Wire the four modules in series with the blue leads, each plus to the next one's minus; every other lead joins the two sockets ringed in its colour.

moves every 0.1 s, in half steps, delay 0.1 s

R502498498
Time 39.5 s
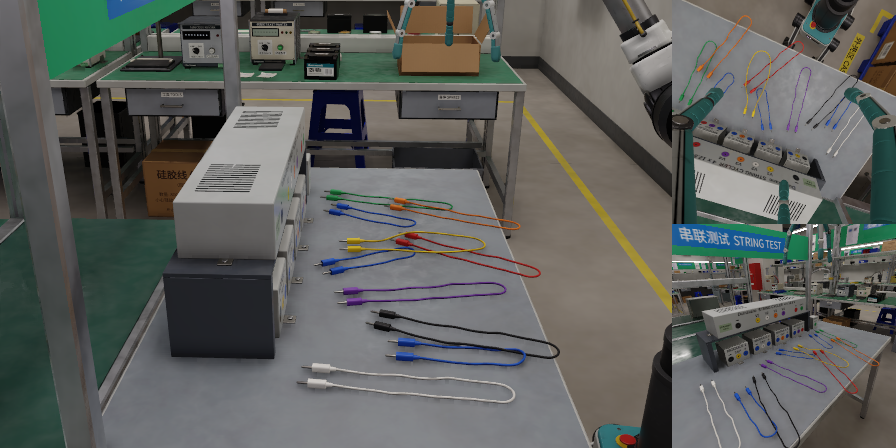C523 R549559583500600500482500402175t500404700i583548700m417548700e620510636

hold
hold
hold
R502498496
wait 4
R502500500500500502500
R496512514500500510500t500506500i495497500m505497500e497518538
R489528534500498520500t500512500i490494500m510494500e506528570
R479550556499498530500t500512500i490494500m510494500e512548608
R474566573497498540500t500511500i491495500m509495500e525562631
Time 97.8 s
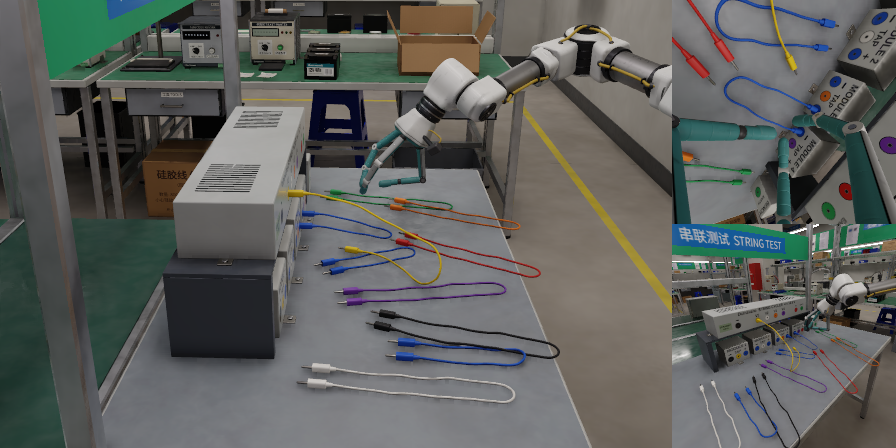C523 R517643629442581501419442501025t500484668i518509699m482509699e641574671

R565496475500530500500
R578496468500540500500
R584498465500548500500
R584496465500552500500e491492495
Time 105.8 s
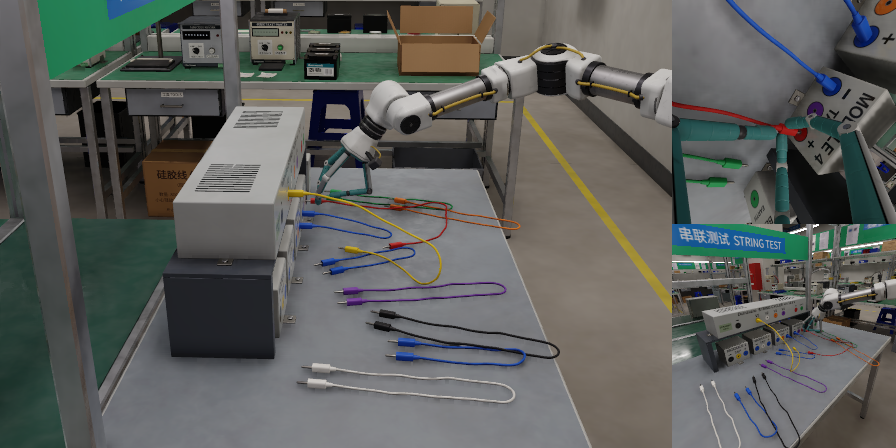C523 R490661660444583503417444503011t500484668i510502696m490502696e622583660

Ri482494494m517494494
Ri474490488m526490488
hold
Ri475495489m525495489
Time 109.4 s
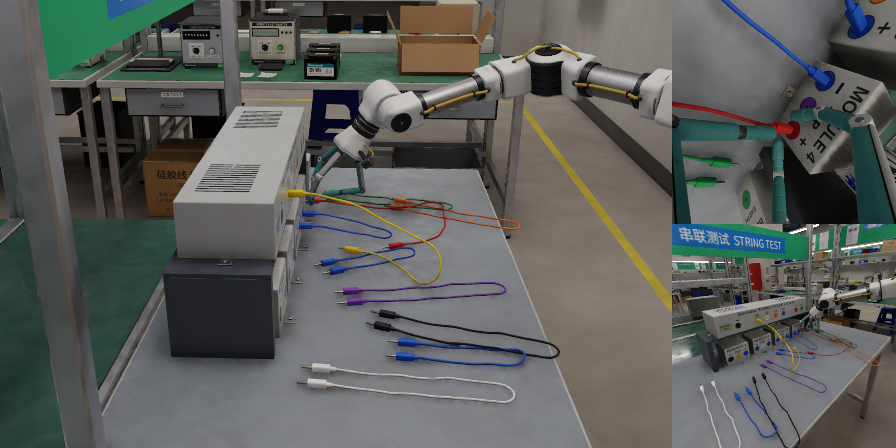C523 R486661660444583503417444503033t500484668i527507696m476506694e618583657

Ri491502503m506503505
Ri494501502
Rm501502502
hold
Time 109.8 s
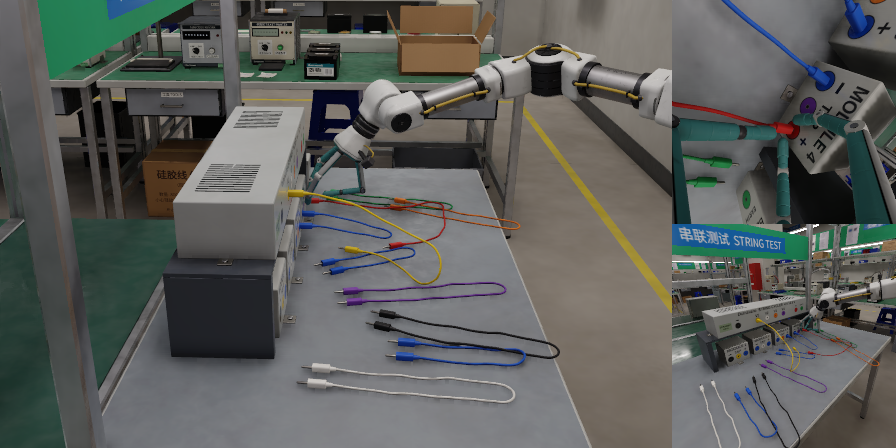C523 R486661660444583503417444503025t500484668i518509699m482509699e618583657

hold
R519500496
R535502496500500502500
R543502497
R540502498
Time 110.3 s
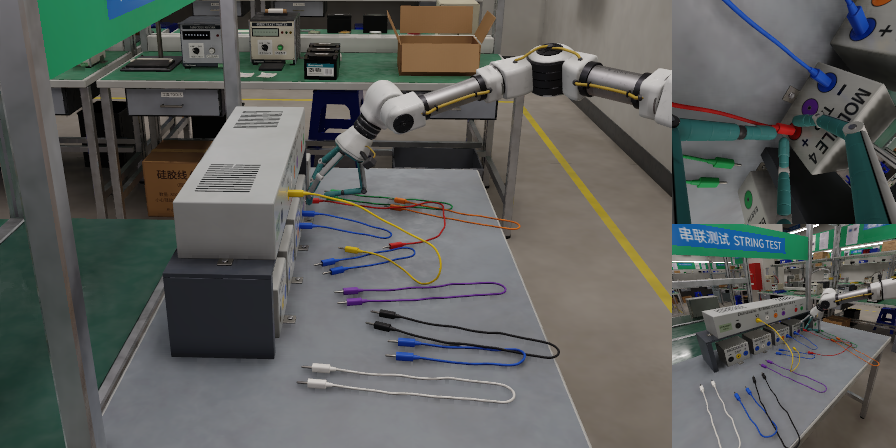C523 R488661660443582503418443503025t500484668i518510699m483510699e622583660

R528500497498500502500
hold
hold
hold
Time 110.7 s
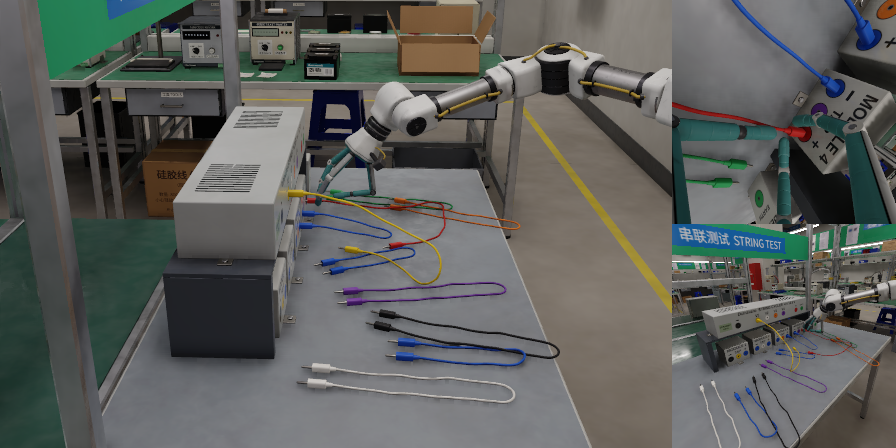C523 R492662660443582502418443503025t500484668i518510699m483510699e625583662

hold
hold
hold
R504496498
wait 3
Ri494497501m505497502
Ri488494496m512493496
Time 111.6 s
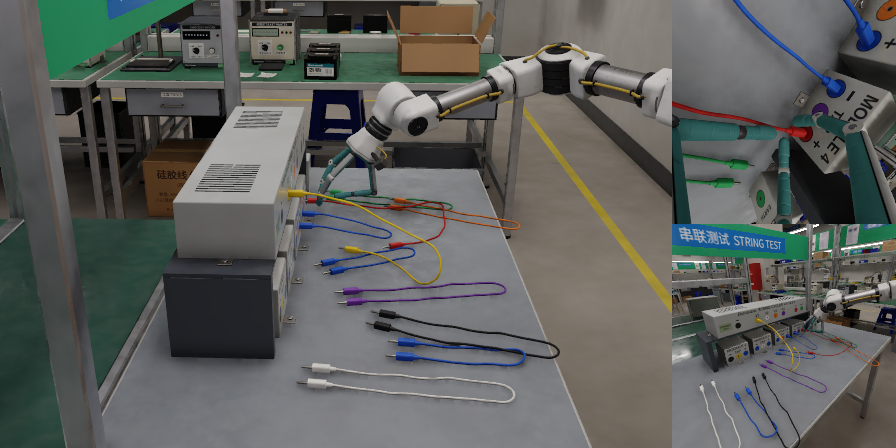C523 R493662660443582502418443503024t500484668i518509699m483510699e626583663

Ri488494496m512493496
Ri488494496m512493496
Ri488494495m512494495
hold
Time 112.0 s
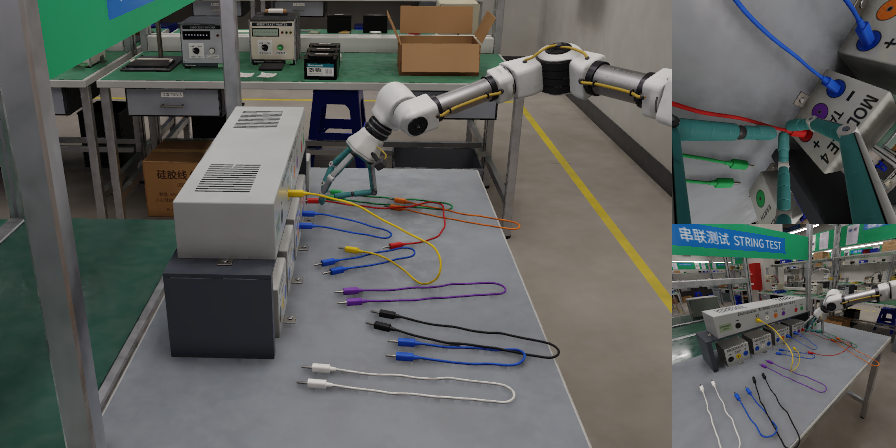C523 R493662660443582502418443503009t500484668i508503697m493503697e625583663

Ri489496495m511496495
Rm511497496
Ri489498496
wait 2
R498496498
R490494497
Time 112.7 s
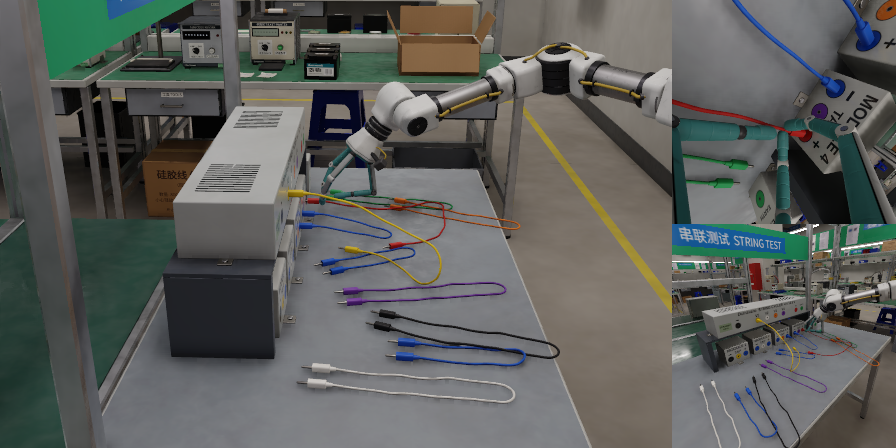C523 R492662660443582502418443503008t500484668i507502697m493502697e625583663

R482492496
R474488495
R468488494
R464488494e461498470
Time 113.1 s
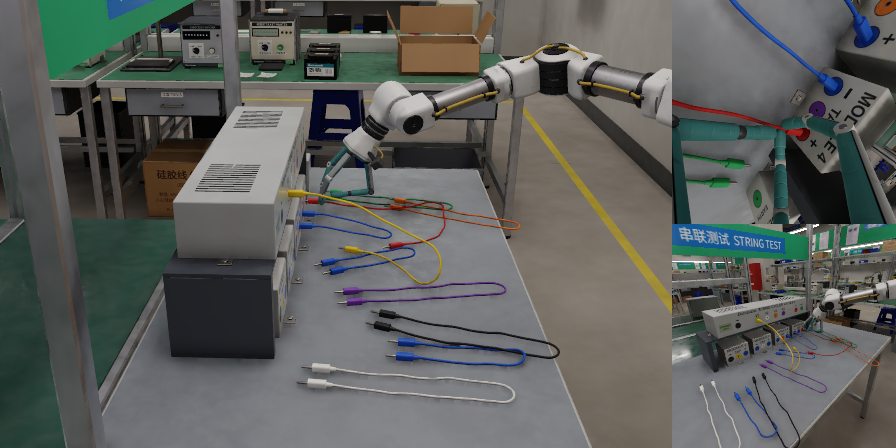C523 R490661660443582502418443504011t500484668i508494694m493494695e623583660

R462488496
R460486496i493508500m509508499
Ri491508500m508507500
R472488495
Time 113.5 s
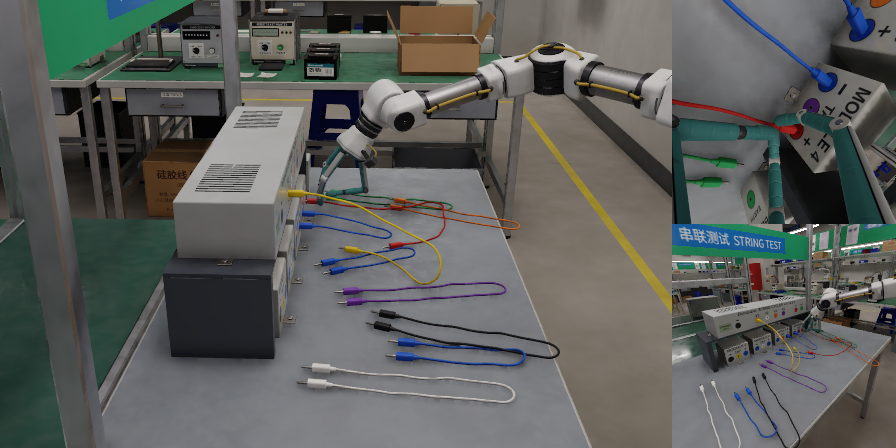C523 R486661660444583502417444504020t500484668i509485692m493486692e618582657

Ri490512501
hold
hold
R496496496
R509498495
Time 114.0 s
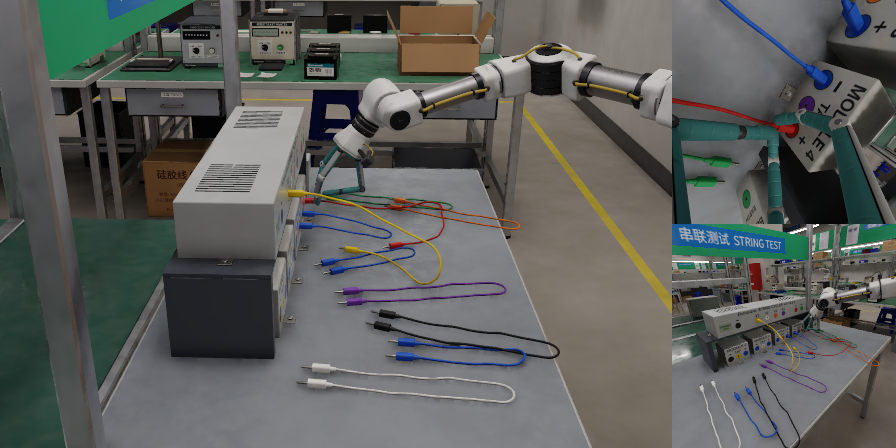C523 R486660660444583502417444504019t500484668i509486693m493486692e618582657

R519500494
R525502495
R521502494
Rm509503498
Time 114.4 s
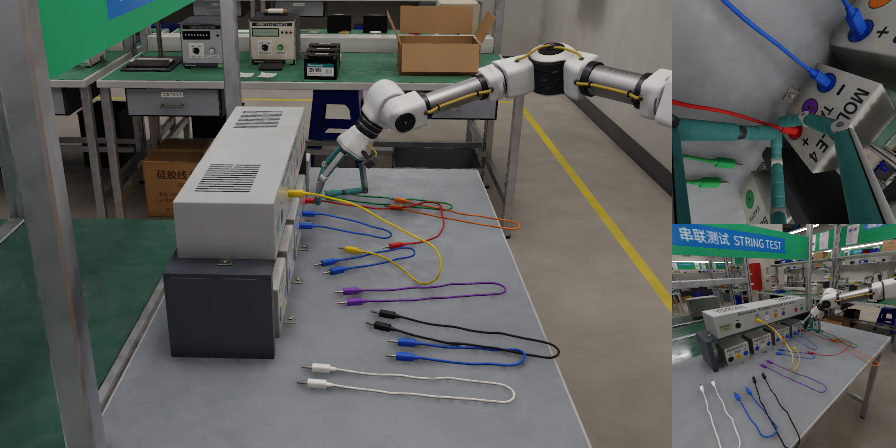C523 R488661660443582502418443503010t500484668i508495695m492495696e621583660

Ri490501497m510499497
Ri491500497m510499497
Rm509500497
Ri492501498m509501498
Ri505503499m495503499
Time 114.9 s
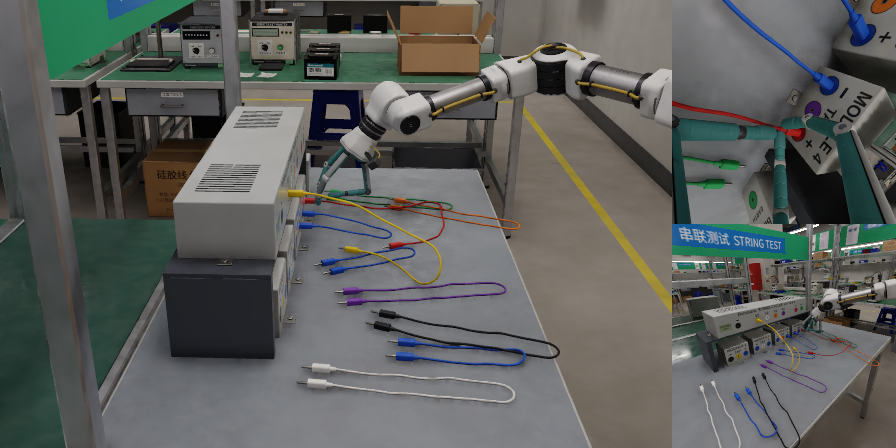C523 R489661660443582502418443503009t500484668i508498696m492498696e622583660

hold
Ri505502499m495502499
Ri507505501m493504501
Ri507507503m493507503
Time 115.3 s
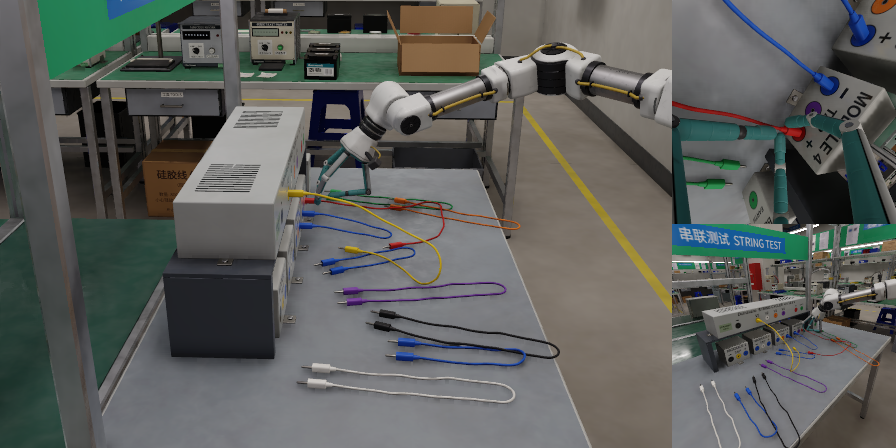C523 R489661660443582502418443503017t500484668i514502695m486501696e622583660

Ri503507503m496507503
Rm499505503
Ri499502502m501503501
hold
Ri500501501
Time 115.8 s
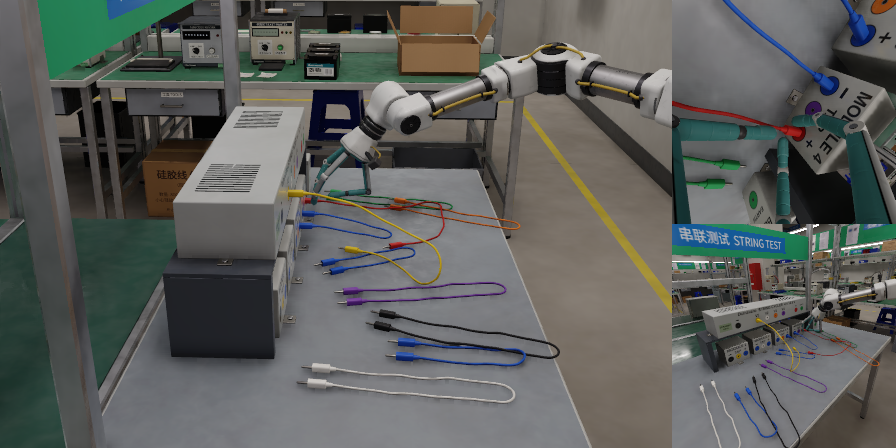C523 R489661660443582502418443503024t500484668i517510699m483510699e622583660

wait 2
R514478498
R528456497
R549422495502496500500e547474529
R565402491502492500500e564468537
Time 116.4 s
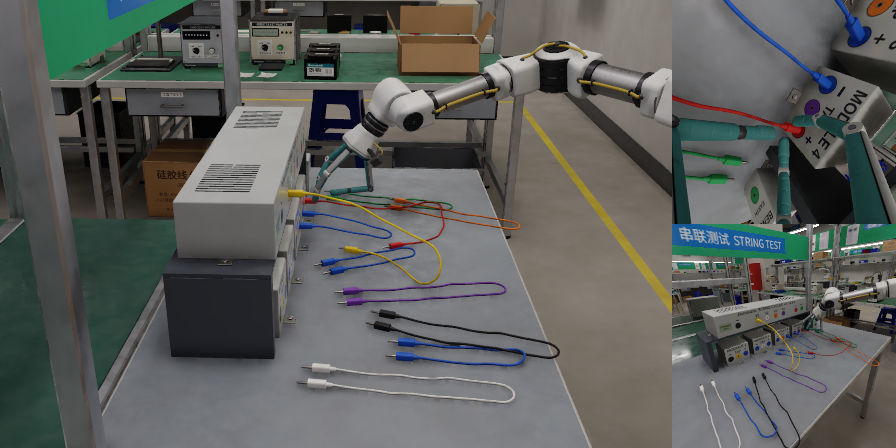C523 R492657660443582502418443503024t500484668i517510699m483510699e626581663

R582404471500486500500e576472543
R592422448500482500500e582482543
R599448422500478500500e576492539
R601470407500474500500
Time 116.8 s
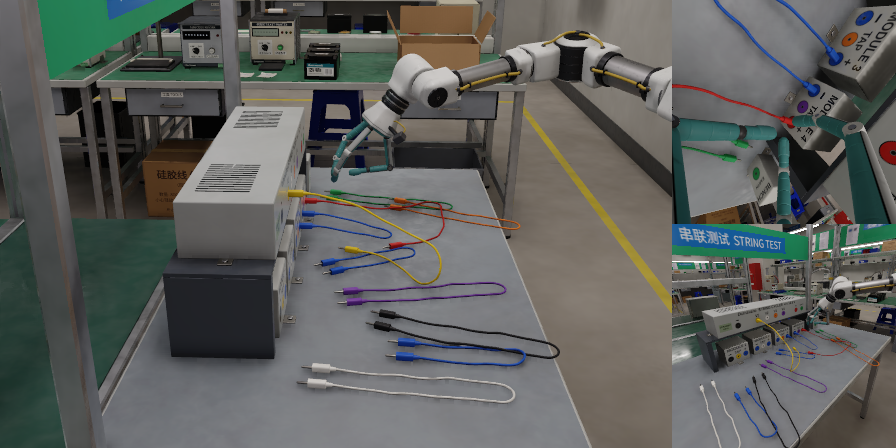C523 R505644654442582497418442496024t500484668i517510699m483510699e638577670

R600484398500472498500
R598492394500470498500
R596496392500470498500
R599498390500472500500
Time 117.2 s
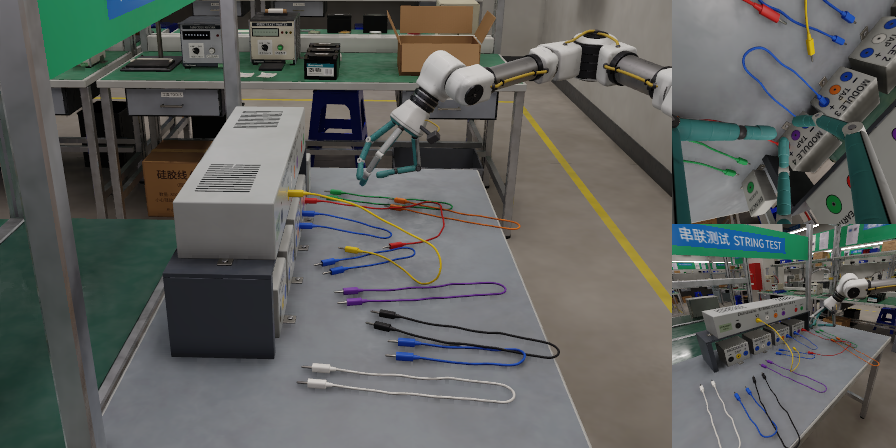C523 R522642635444582488420443482024t500484668i517510699m483510699e649579674

R599498390500474500500
R596498394500478500500
R583498407500484500500
R567498425
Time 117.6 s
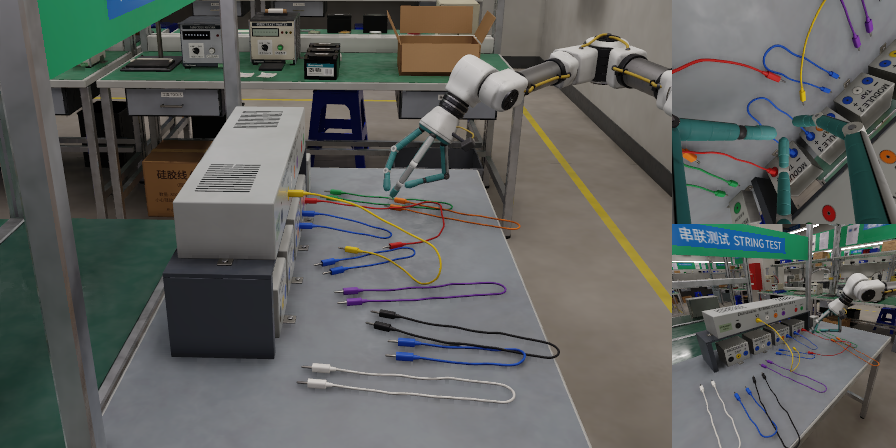C523 R536642619445582482423442473024t500484668i517510699m483510699e656581677

R546498451498494498500
hold
hold
hold
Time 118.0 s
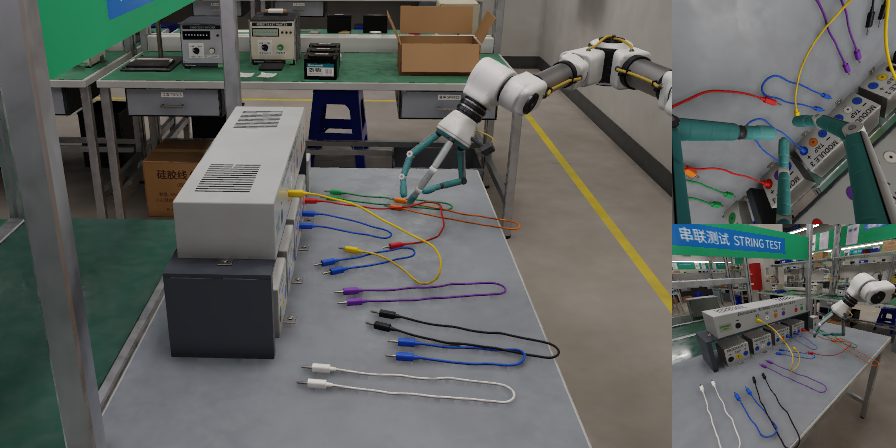C523 R540643615446582481423443472024t500484668i517510699m483510699e658582677

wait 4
R500498498
hold
hold
hold
R494518497
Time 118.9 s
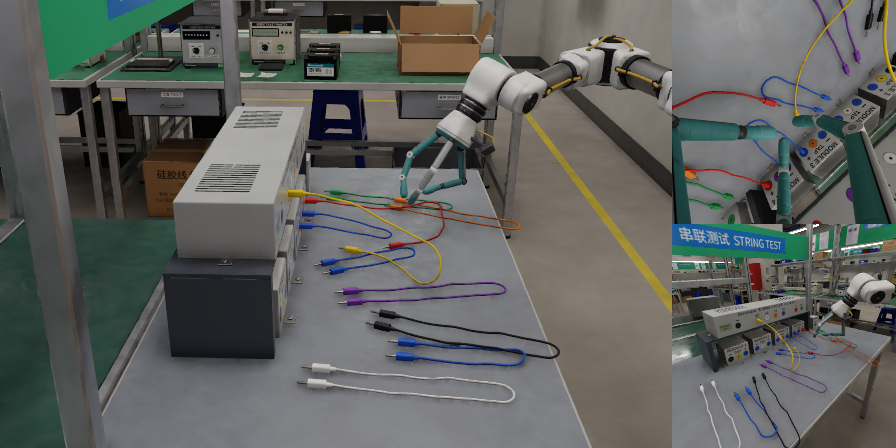C523 R540643615446582481423443472024t500484668i517510699m483510699e658582677

R484542496e488502499
R474580497500496500500e473508493
R468604498e467514492
R472610499502496502500e469520493
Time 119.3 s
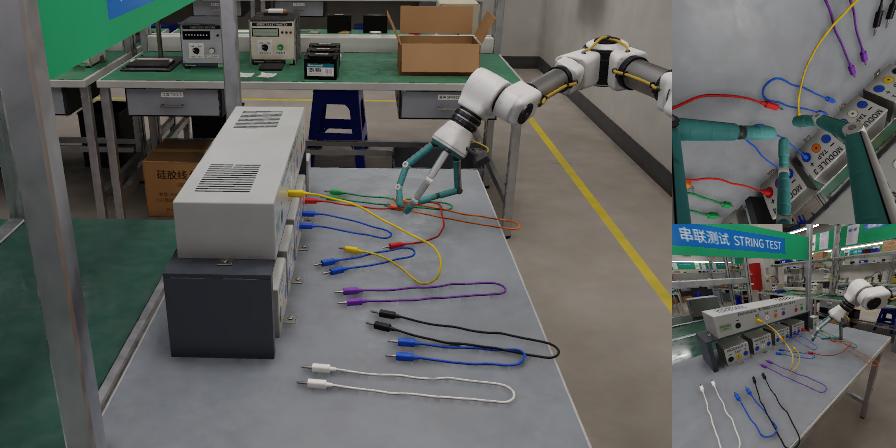C523 R537652615447582480423443471024t500484668i517510699m483510699e654582676

R482600498
R492578497
R498556498
R500534498
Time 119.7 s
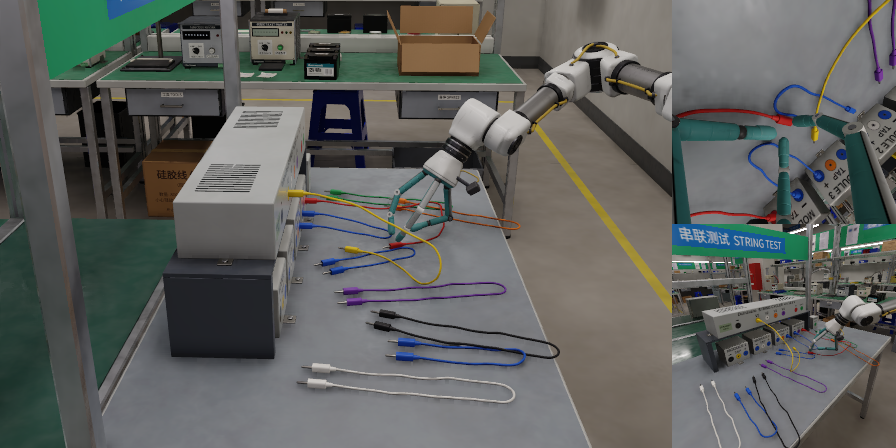C523 R534666615446582480424443470024t500484668i517510699m483510699e650585675

hold
R503506494
R505502492
R505500491
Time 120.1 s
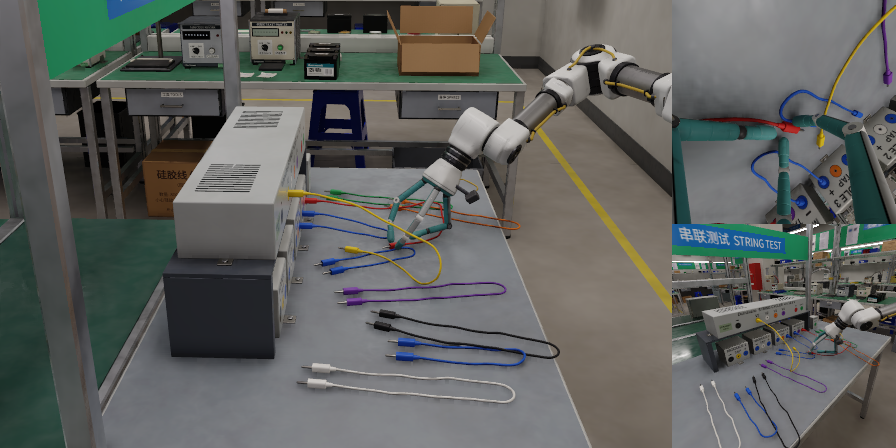C523 R534669614446582480424442470024t500484668i517510699m483510699e650586675

hold
R502496496
hold
hold
Ri488493496m512493496
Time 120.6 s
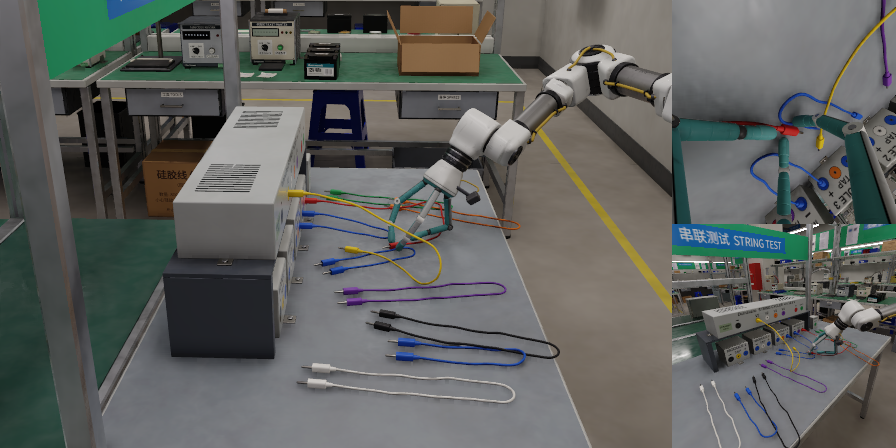C523 R534669614446582480424442470024t500484668i517510699m483510699e650586675

hold
Ri488493496m512494496
Ri488494495m512495495
Ri488496495m512496495
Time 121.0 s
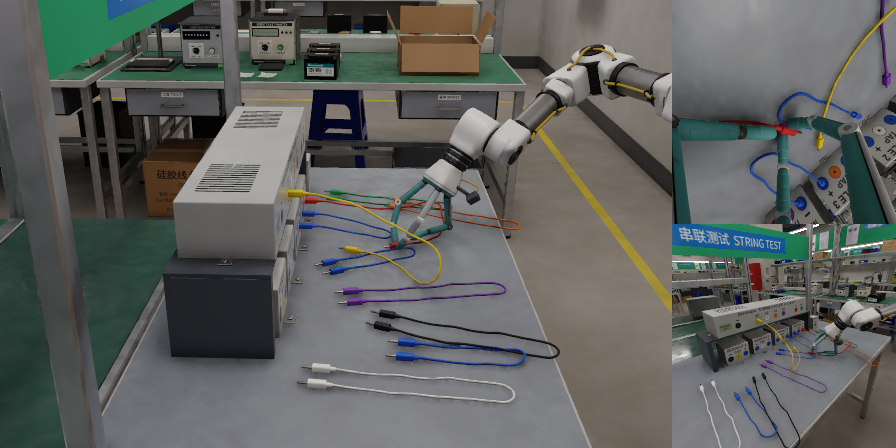C523 R534669614446582480424442470012t500484668i511504697m490503696e650586675

hold
Rm511498497
hold
hold
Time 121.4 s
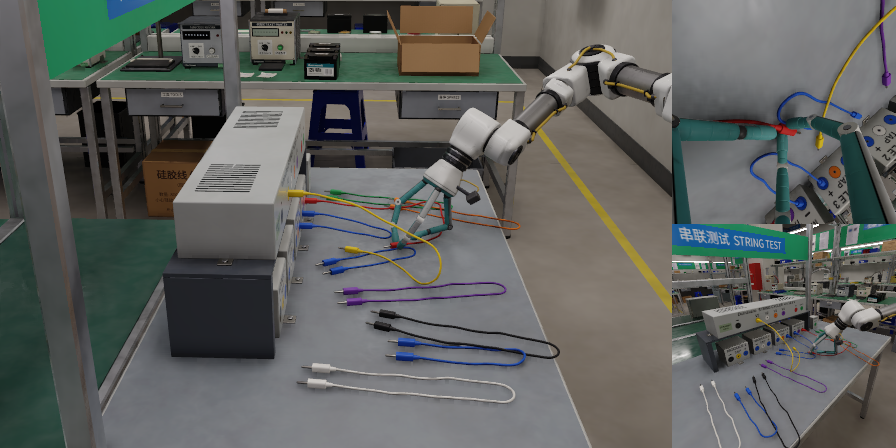C523 R534669614446582480424442470012t500484668i511504697m490503696e650586675

R502486498
R502474498
R502472498
hold
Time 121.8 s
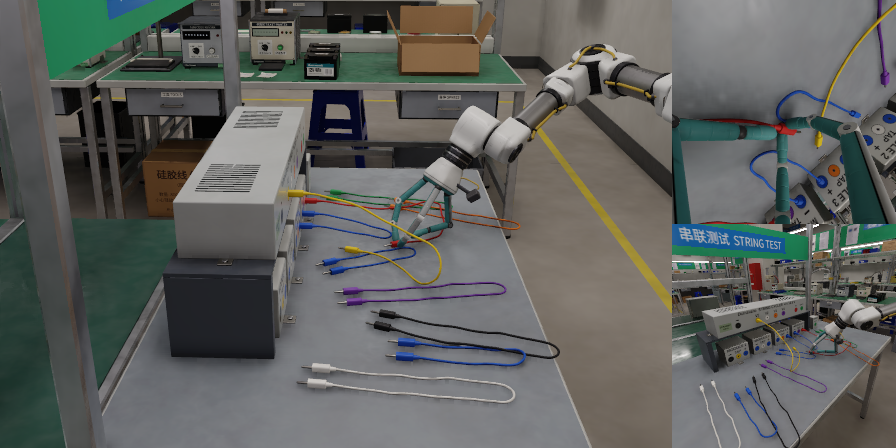C523 R534666614446582480424442470012t500484668i510503697m490503696e650586675

hold
hold
hold
R500480496
R498462498
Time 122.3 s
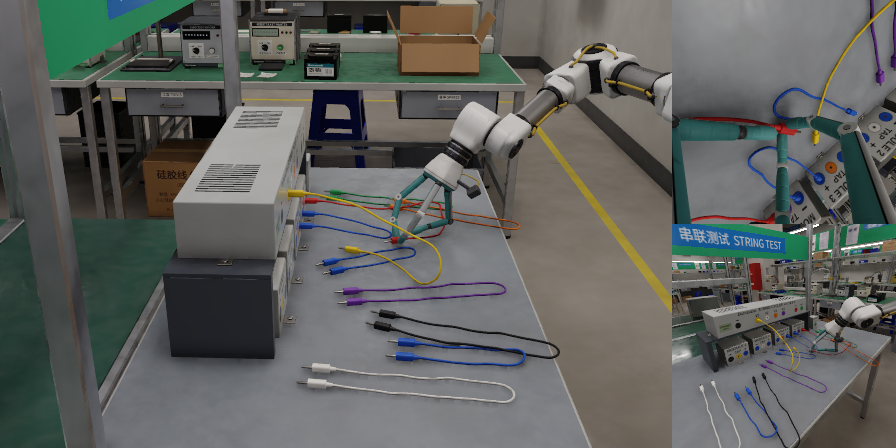C523 R534666614446582480424442470012t500484668i510503697m490503696e650586675

R496432498500502500500
R494408497500504500500e506470501
R492382497500508500500
R492364497500512500500
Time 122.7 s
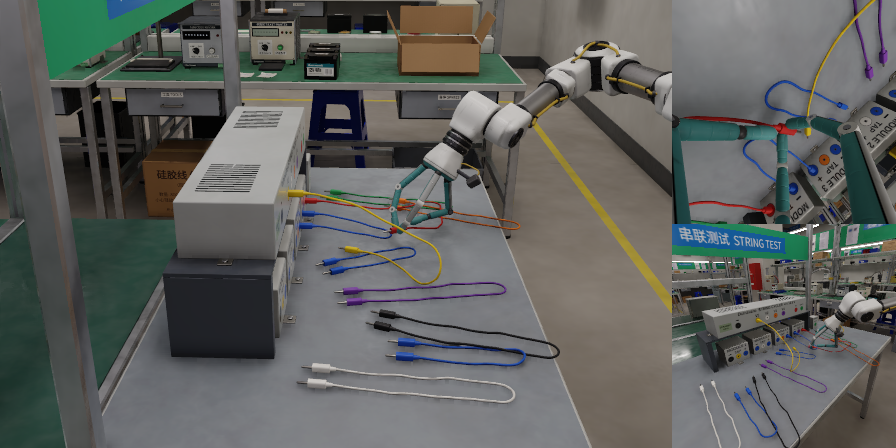C523 R533653614446582481423442472012t500484668i510503697m490503696e651582675

R492352497500518498500
R490348497500522498500
R491346495500524498500e483450488
R488346497500526500500e480444484
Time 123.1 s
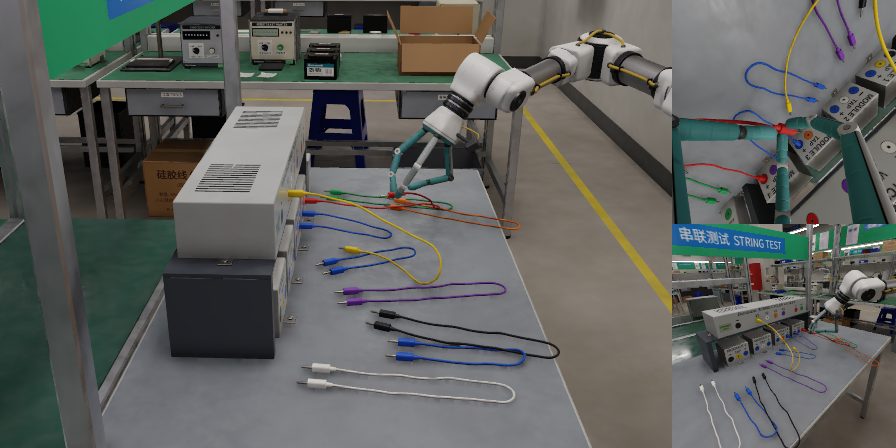C523 R532634614445582485421443478012t500484668i510503696m490503696e649575674

R481348506500526500500e472442479
R468360521500526500500e468446476
R447400546500526500500e466456476
R426444570500524500500
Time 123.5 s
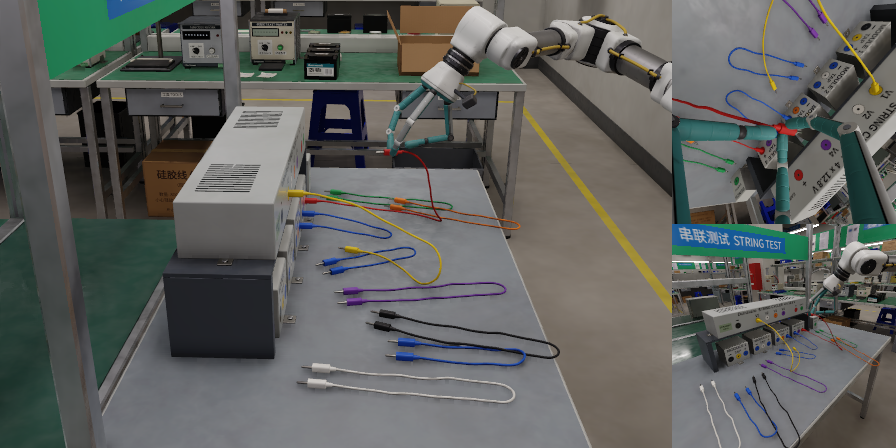C523 R527610618443582494419443491012t500484668i510503696m490503696e644567670

R412494587500524500500
R405530594500522500500
R402552590500518500500
R402560584e448516476
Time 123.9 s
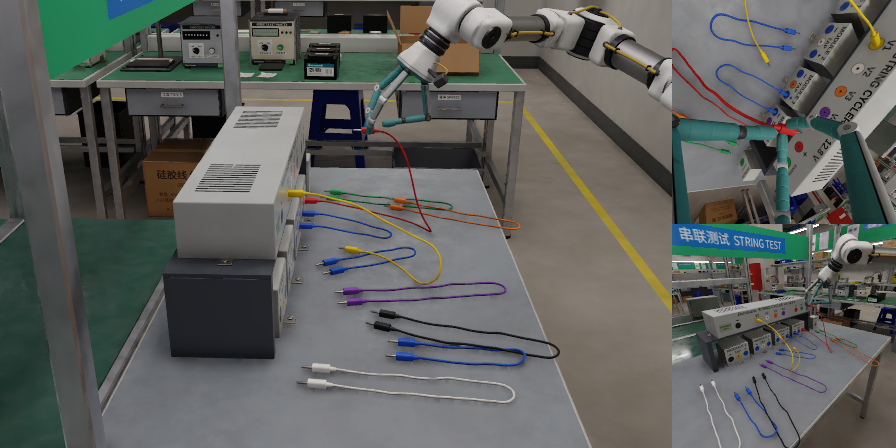C523 R514610630444583499417444500012t500484668i510503696m490503696e637566667

R410556569502508502500e449514472
R424550550502504502500
R442536534
R460526520
